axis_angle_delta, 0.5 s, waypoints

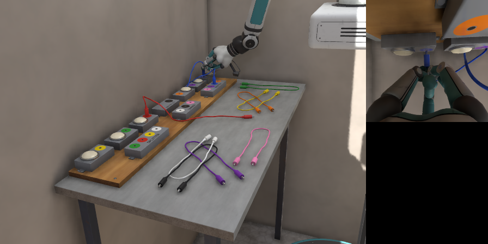R 670 -391 86, 84 0 -55, 46 55 70, 19, tips 0 21 115, -5 6 130, 5 7 144, 15 -16 87, -9 -2 143. Base. Camera 78 1074 473, 41 -83 -38, -91 -42 -5

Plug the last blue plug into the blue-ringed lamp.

position: 0.3 0.0 0.0; rotation: 0.27 0.94 -0.21 0.2; gripper: 1.6; thumb: 0.0 0.4 -0.4; index: -1.1 -0.1 -1.2; middle: -0.7 -0.6 -0.5; ring: -0.3 0.0 0.6; little: 1.0 0.5 -0.7
base: 0.0 0.0 0.0
